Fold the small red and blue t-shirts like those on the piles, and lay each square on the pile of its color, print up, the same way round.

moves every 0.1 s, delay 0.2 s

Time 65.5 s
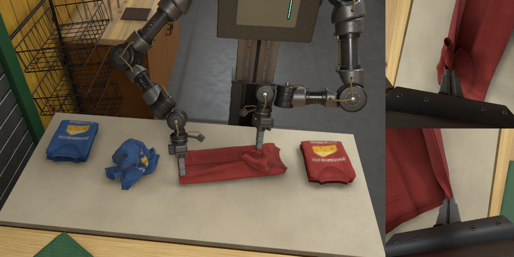C543 R495790493508584446512445417003e442704568 L570777515494585447489552585002e648720524

R499503505497500499500 L498515515496499497500
R499504504497500499500 L498515514496499497500
R499504504497500500500 L498515514497499498500
R500503504498500500500 L499514511497499499500
R500503503498500500500 L499512509497499499500
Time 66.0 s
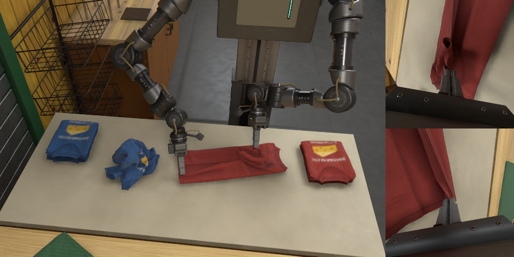C543 R495792495509581442511441420003e442706572 L569785523498581441489559580002e637719522

L499509507
R501502501 L499506505499500499500
hold
hold
hold
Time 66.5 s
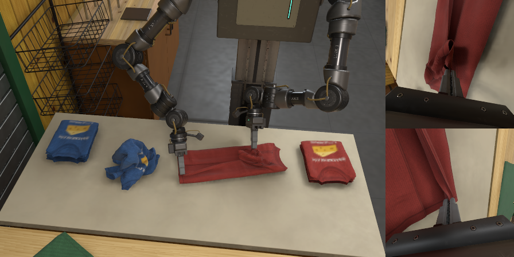C543 R495793496509580440511440421003e442706573 L569789526500578438490562578002e631719523

hold
hold
R500500500500500499519 L500500500500500500520
hold
hold
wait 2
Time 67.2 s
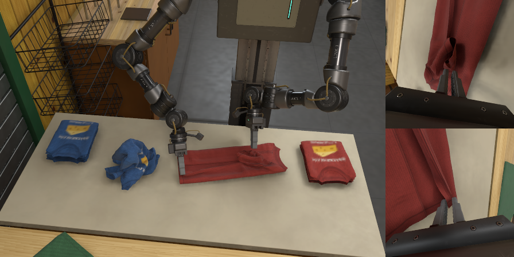C543 R495793496509580440511439421022e442706573 L569789526500578438490562578022e632719523

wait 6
R499499504 L500500504
R499498508 L499499508501500501500
R499497512500501501500 L498498512
R499496514 L498497514501500501500
R498495516501500501500 L497496517502500502500
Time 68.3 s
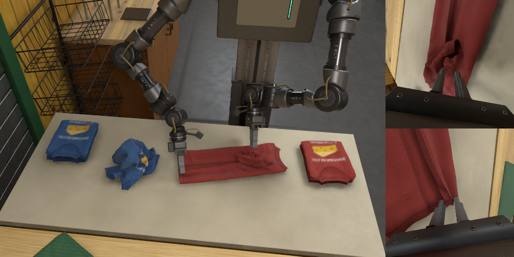C543 R494793499508580440511440421022e441706575 L568789529499579439489561579022e631720524

R498492517502500501500 L497494518502501502500
R498489517503500500500 L498491518503501503500
R499488516504500500503 L498490516504501503503
R498487513505500501500 L499490512506502503500
R498486511505500501505 L499489507507502504506
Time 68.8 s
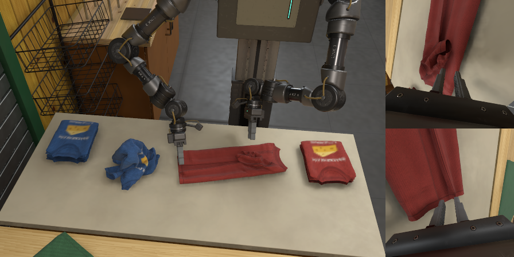C543 R493788508507582444511443418023e437702579 L567785538495582443488557582022e630721525

R497486509 L500489503508502504500
R498487508503500500504 L500490501509502504504
R498488508503500500500 L499491502509502505500
R498488506502500500504 L500491502509502505504
R498488506502500500500 L501490502509502504500
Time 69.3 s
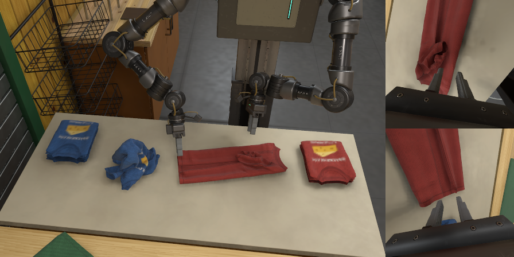C543 R492781513507586449512449415032e432696580 L566779541486589456487542590032e642723528

R498488505503500500503 L501490501508502504503
R498489504e494489493 L501491501507502504500
R498491503502500501500e495491494 L503493500506501503500
R498494501 L503496500504501502500
R499496500501500500500 L502497499503501502500
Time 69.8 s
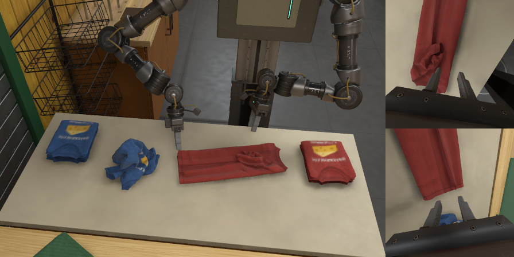C543 R491775516506588452512452413039e429691578 L567774541479593471488527595039e655730544

hold
R500499500
hold
hold
L501500495500500500497
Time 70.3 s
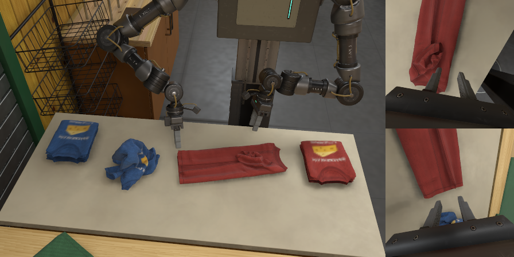C543 R490774516506588453512453413039e429690578 L568774541477594473488524596039e657732550

L502500489500499499491
L503501481
L504502475499499498488
L505503470499499497500
L505504467499498497490
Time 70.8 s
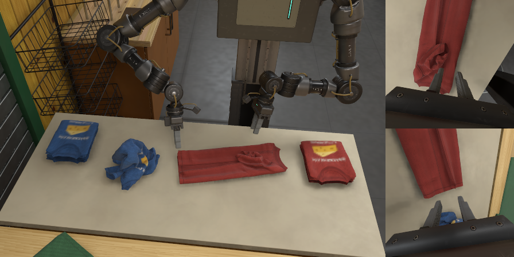C543 R490774516506588453512453413039e429690578 L569774534479594473488525596021e657733556

L505505467499498497500
L505505467500498497497
L504506467502498496500
L504508469505498495500
L503509471509499494500
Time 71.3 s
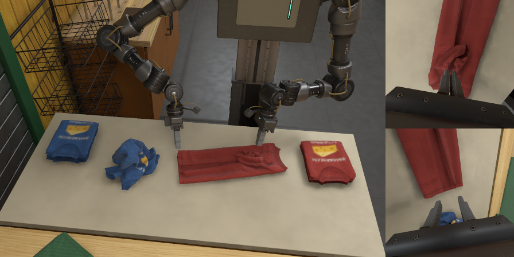C543 R490774516506588453512453413039e429690578 L572777516486595474486525596005e649736563

L503510474513500493500
L502512480514499492500
L502514486514499493500
L502517493508500495500
L501520498
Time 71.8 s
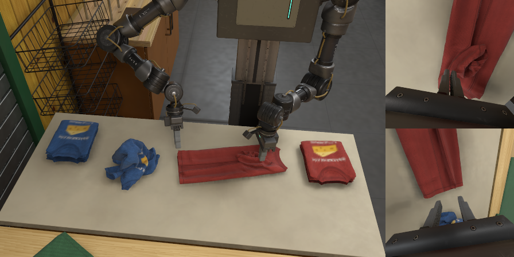C543 R490774516506588453512453413039e429690578 L573784504498600496487504599005e627736563

L501517500
L500511500499499500500
L500506500
hold
L500500500
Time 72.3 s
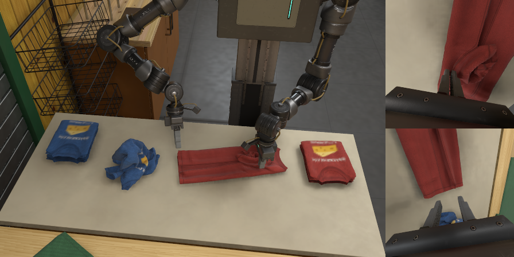C543 R490774516506588453512453413039e429690578 L573791503500600497486503599005e626735562

hold
hold
hold
L499500503
L499501505
L499501509
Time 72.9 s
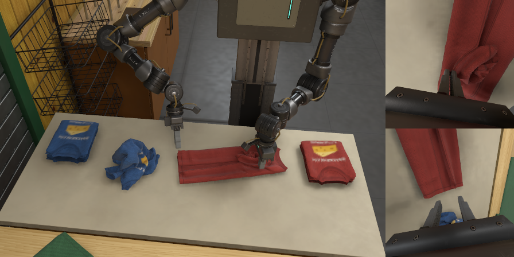C543 R490774516506588453512453413039e429690578 L573791503500600497486503599005e626736562

L498501512501501500500
L498501514
L497501514
L497502515
L497502515501500501500
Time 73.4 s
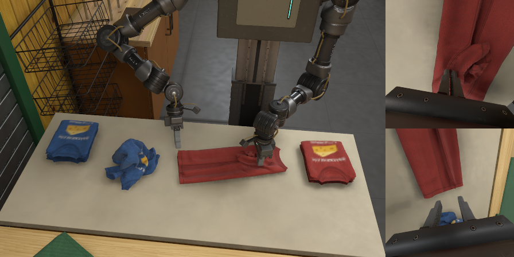C543 R490774516506588453512453413039e429690578 L572791509500600498487502599005e627736565

L497501514
L497501514
L497502515
L497502515
L496501515500500501500
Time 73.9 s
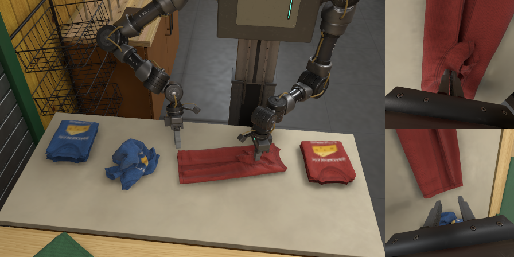C543 R490774516506588453512453413039e429690578 L571792517499600499487501599005e629737569

L496500515499500502500
L497500515498500501500
L498500514497500501500
L497500513497500502500
L497500514497500502500
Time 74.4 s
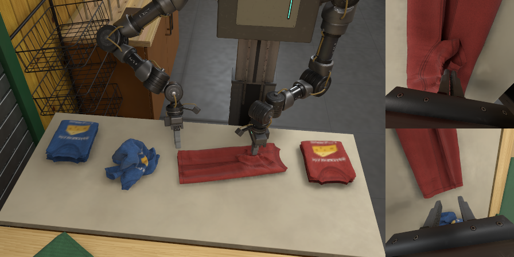C543 R490774516506588453512453413039e429690578 L569793525498600497487503599005e634738572

L497500514497500501500
L498500514497500501500
L497500514497500502500
L497499514497500502500
L497498514496500501500
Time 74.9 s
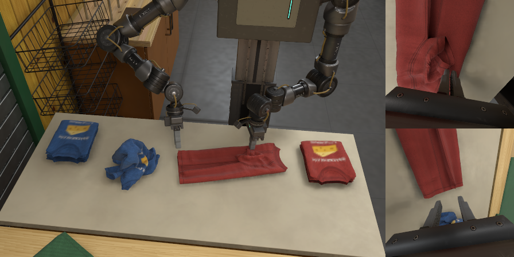C543 R490774516506588453512453413039e429690578 L567793533495599491487509599005e640738572

L497496513496501502500
L498493510496501503500
L499490509496501504500
L501488507496501505500
L501486505496502505500
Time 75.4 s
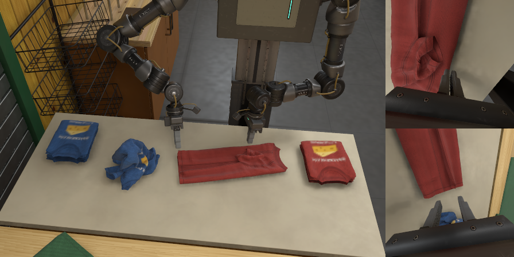C543 R490774516506588453512453413039e429690578 L566790539491598483487516598005e647736564

L501485503497502505500
L501485501497501504500
L501485501498501503500e506495480
L501485501498501503500e504494480
L501487501498501503500e505495484
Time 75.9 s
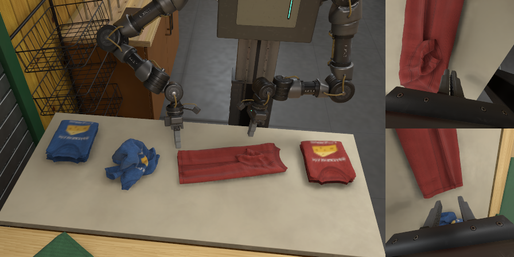C543 R490774516506588453512453413039e429690578 L566783541482596476488522597005e653734555

L501489499
L501492500499500501500
L501495501499500501500
L501498500
hold
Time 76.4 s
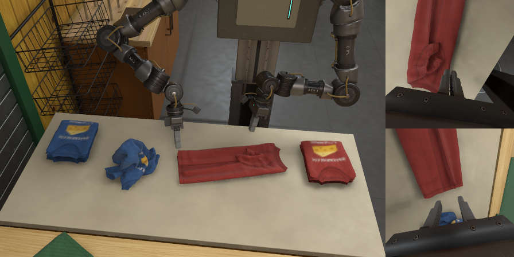C543 R490774516506588453512453413039e429690577 L567777541478594474488524596005e655731548

hold
B500500499
B500500491
B500500478
R499500501 L499500500 B500500462
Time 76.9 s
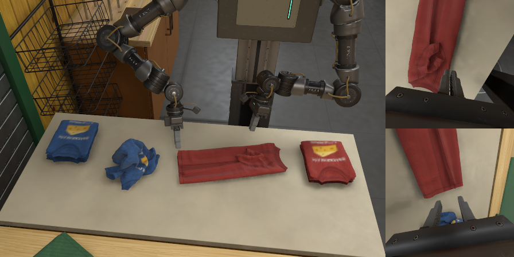C543 R490774516506588453512453413039e429690579 L567776541478594474488524596005e654731547

B500500449
B500500439
L499499501500501500500 B500500433
R500500501 B500500430
B500500432
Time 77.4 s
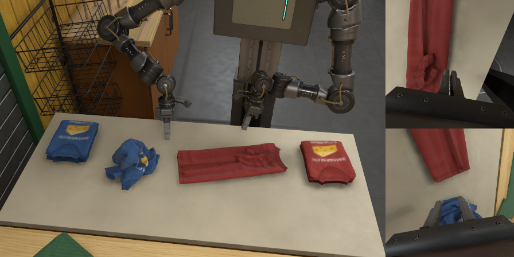C543 R476774533498588453496453412039e427690609 L555776544474594478506524597005e641732533

B500500438
B500500447
B500500458
L501500499 B500500473
R501499498 B500500488
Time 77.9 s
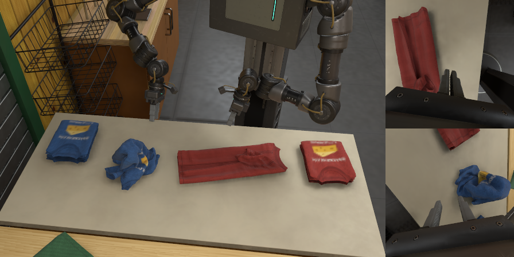C543 R462774558487588455475453415039e431690642 L542776551469594485529524593005e624732521

L501500499500499500500
R501500498
hold
hold
hold
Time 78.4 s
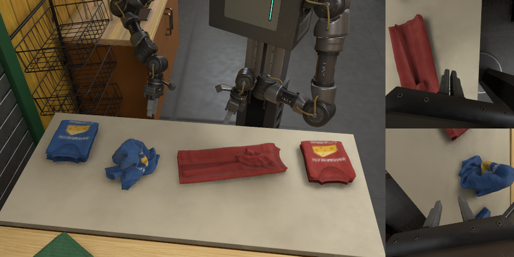C543 R461774562485588455473453416039e432690644 L540776551469594486531524592005e622731519

R504500498499501500500 L498499493500501500504
R509500494499502499500 L497498484499502499506
R515499491499502498500 L495498475499502498500
R518499489498503498500 L492498467498503498509
R521500487497504497500 L491498462498504498500
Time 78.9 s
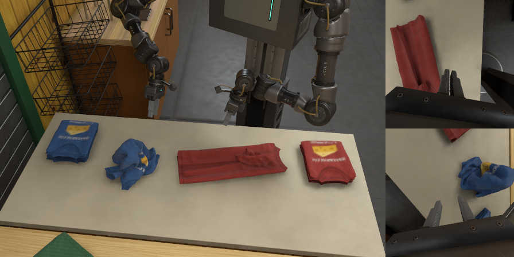C543 R463774560485588455471452417039e433693642 L539776547470594486533524591011e626733525

R523500486497504497503 L490497459497504498506
R524499485497504497500 L489498458497504497500
R524500485497505497500 L488498455497505497507
R523501484497505496500 L488498456497505497500
R524500483497505496500 L488498457497505497509
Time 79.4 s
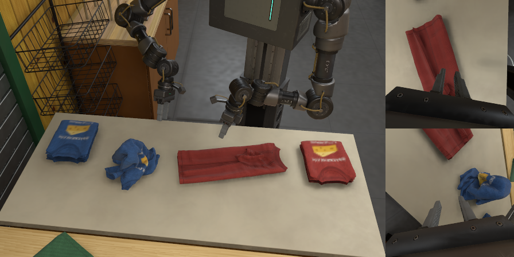C543 R475774553486586451462450422042e439702637 L534775526473595485541525588028e623737540

R524499482496506496500 L486497458497506496500
R522500482496506496500e514516488 L486498461497506496500
R513500489497504497500e508509491 L491498475497504497500
Le496500498
hold
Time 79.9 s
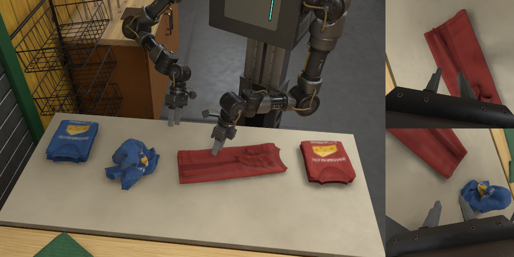C543 R487774544488584447451449430042e445710631 L527774505478596483552526582038e610736540

hold
Le497500506
hold
R500501499 L500501499e495500506
R501501499500501500503 L499500499500501500506e492500504
